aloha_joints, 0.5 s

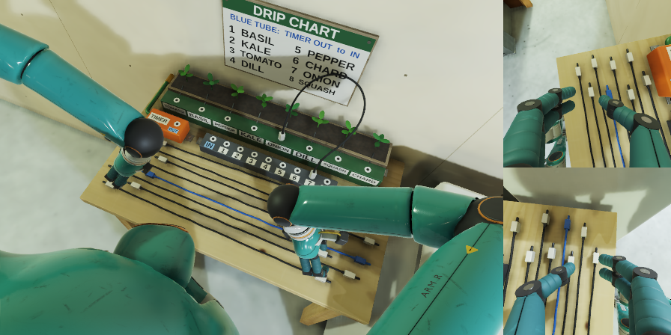R joints 90 50 -107 121 73 -86 -94, 328 -239 815, 1 -46 -89, -99 -13 6, 34, tips 0 -26 146, 12 25 146, -12 25 147. L joints 94 56 -107 124 -105 85 76, 337 257 840, 1 44 -90, 97 -23 -10, 34, tips 0 26 145, 12 -25 147, -12 -25 146. Torso joints 481. Base. Camera 91 -140 1567, 45 15 -88, 38 -92 3
[1.635, 0.969, -1.873, 2.161, -1.838, 1.478, 1.330, 0.27, 0.000, 0.026, 0.145, 0.012, -0.025, 0.147, -0.012, -0.025, 0.146, 1.572, 0.866, -1.864, 2.111, 1.276, -1.507, -1.643, 0.27, 0.000, -0.026, 0.146, 0.012, 0.025, 0.146, -0.012, 0.025, 0.147, 0.481, 0.000, 0.000, 0.000]

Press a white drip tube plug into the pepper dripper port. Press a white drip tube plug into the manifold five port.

[1.507, 0.810, -2.078, 1.985, -1.973, 1.573, 1.266, 0.26, 0.000, 0.025, 0.145, 0.012, -0.024, 0.146, -0.012, -0.025, 0.146, 1.504, 0.633, -1.988, 1.913, 1.302, -1.644, -1.776, 0.27, 0.000, -0.026, 0.146, 0.012, 0.025, 0.146, -0.012, 0.025, 0.147, 0.481, 0.000, 0.000, 0.000]
